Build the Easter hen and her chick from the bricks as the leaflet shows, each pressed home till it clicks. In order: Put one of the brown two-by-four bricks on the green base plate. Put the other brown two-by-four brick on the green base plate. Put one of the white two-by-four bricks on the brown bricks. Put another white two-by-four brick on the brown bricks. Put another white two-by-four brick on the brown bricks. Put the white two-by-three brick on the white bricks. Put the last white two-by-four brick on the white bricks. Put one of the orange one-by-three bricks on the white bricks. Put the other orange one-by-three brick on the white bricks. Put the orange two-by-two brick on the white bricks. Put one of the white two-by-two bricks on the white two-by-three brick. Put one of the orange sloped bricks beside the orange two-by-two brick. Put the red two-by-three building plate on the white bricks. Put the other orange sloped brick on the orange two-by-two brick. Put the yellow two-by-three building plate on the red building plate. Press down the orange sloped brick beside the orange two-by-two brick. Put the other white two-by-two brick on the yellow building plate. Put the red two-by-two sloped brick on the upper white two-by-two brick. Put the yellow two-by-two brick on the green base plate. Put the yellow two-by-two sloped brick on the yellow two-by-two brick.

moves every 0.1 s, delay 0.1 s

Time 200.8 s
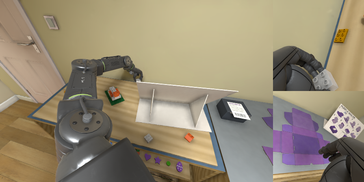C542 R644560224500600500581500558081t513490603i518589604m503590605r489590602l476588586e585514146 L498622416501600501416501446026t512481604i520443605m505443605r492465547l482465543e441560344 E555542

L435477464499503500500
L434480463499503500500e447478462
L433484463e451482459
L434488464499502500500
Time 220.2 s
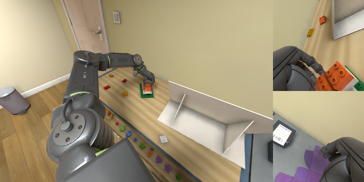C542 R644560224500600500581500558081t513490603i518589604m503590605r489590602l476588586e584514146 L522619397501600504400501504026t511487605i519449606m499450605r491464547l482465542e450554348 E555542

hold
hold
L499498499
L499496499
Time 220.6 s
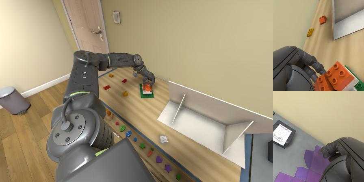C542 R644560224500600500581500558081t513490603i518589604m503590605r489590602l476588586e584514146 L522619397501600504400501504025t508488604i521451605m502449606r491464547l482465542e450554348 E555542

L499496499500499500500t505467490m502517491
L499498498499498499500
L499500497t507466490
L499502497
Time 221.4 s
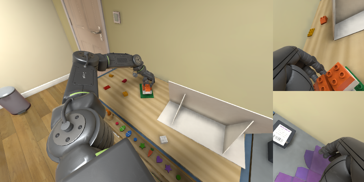C542 R644559224500600500581500558081t513490603i518589604m503590605r489590602l476588586e584514146 L522619397502600503400502503026t509488604i520451605m503450605r491464547l482465542e449554347 E555542

hold
Lt505465490i500516494m502514493
hold
L500499498499501500500
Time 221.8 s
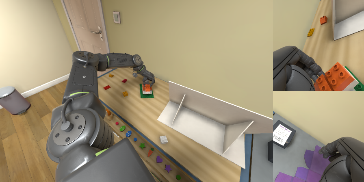C542 R644560224500600500581500558081t513490603i518589604m503590605r489590602l476588586e584514146 L522619397502600503400502503026t512489605i519450606m505451605r491464547l482465542e449554347 E555542

L499499497498502500500t503466490i498517493m499513494
L499500497
L499501497
hold
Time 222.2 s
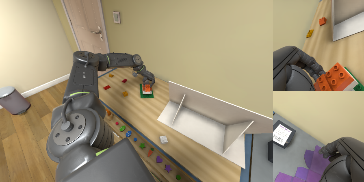C542 R644559224500600500581500558081t513490603i518589604m503590605r489590602l476588586e584514146 L522619396502600501400502504026t511488605i519450606m505450605r491464547l482465542e449555347 E555542

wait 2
L499499499500499499500
L499498499500497499500
L499499499
L499500499500498499500
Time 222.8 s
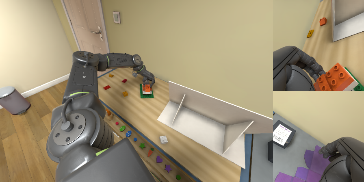C542 R644559224500600500581500558081t513490603i518589604m503590605r489590602l476588586e584514146 L522619396503600501400503502026t511488605i519450606m505450606r491464547l482465542e449555347 E555542

hold
hold
hold
L499500498500499500500
L498501498500497500500t505466490m499514493
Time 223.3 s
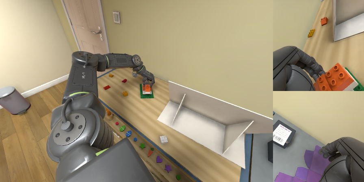C542 R644559224500600500581500558081t513490603i518589604m503590605r489590602l476588586e584514146 L522619396503600501400503501026t511488605i519450606m505450606r491464547l482465542e448555347 E555542

L498502498
L498504498
L499506499
L499508499
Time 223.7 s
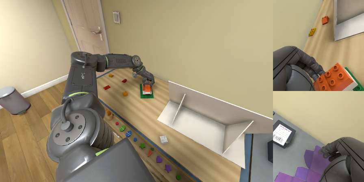C542 R644560224500600500581500558081t513490603i518589604m503590605r489590602l476588586e584514146 L521620396503600501400503499026t511488604i519450606m504450605r491464547l482465542e448555347 E555542

L499510499
L499511499
hold
hold
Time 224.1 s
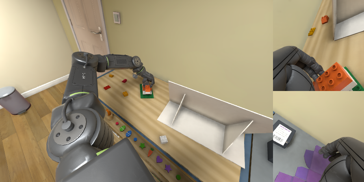C542 R644560224500600500581500558081t513490603i518589604m503590605r489590602l476588586e585514147 L522621396503600501400503499026t510488604i519450606m504450605r491464547l482465542e449555348 E555542

Lt505466490i498515493m500514493
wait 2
L499506499t502482497i500508497m500507497
L499503499t501500500i500500501m500500501
L500501499t500501500i500499500m500499500
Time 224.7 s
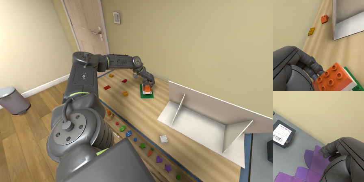C542 R644560224500600500581500558081t513490603i518589604m503590605r489590602l476588586e585514147 L522621396502600501400502499027t510490604i519450605m504450605r491464547l482465542e449555348 E555542

L499500499t500501500i499498500m500498500
L499499499t500501500i500497500m500498500
L499498499t501502500i500497500m500497500
L499493499t502504500i500488500m500489500r500500502l500501503
